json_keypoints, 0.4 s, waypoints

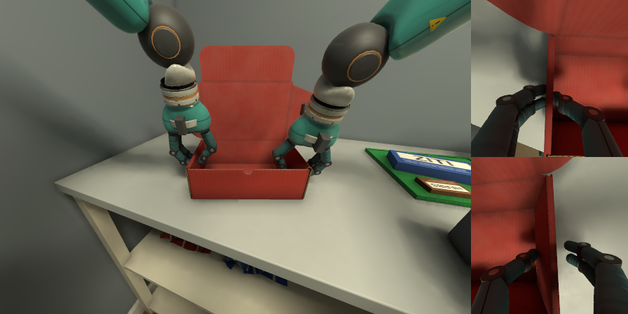R 523 -140 865, 34 6 -94, 0 -100 -6, 40, tips 0 -25 145, 12 30 146, -12 34 146. L 531 95 883, 27 0 -96, -2 -100 0, 3, tips 0 10 144, 12 -10 146, -12 -10 146. Base. Head 0 28. Camera 199 0 1066, 88 0 -47, 0 -100 0
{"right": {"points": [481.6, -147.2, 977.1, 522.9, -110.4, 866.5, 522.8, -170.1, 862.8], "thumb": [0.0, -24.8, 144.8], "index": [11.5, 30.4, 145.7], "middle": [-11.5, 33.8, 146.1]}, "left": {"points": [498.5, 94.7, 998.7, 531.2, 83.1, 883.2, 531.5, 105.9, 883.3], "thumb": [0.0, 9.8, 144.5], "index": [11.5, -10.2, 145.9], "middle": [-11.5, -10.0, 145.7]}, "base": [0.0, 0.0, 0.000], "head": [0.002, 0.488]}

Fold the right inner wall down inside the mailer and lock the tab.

{"right": {"points": [482.4, -147.8, 976.4, 523.6, -117.9, 865.3, 523.5, -163.9, 862.4], "thumb": [0.0, -15.9, 143.1], "index": [11.5, 24.2, 145.2], "middle": [-11.5, 27.2, 145.7]}, "left": {"points": [499.5, 94.7, 998.7, 532.2, 84.5, 883.2, 532.5, 104.5, 883.3], "thumb": [0.0, -19.3, 126.4], "index": [11.5, 16.7, 130.9], "middle": [-11.5, 13.7, 133.0]}}
